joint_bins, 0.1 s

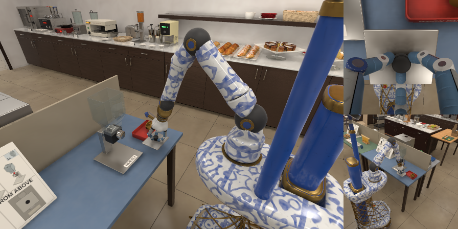R joints -3 38 -1 123 45 2 72, 511 21 83, 30 2 -95, -38 -91 -14, 25, tips 0 -19 146, 18 11 147, -18 11 146. Torso joints 577. Base. Camera -39 641 761, 49 -69 -54, -81 -58 0

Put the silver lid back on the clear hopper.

106 118 105 129 125 143 137 18 128 128 128 128 128 128 128 128 128 128 128 128 128
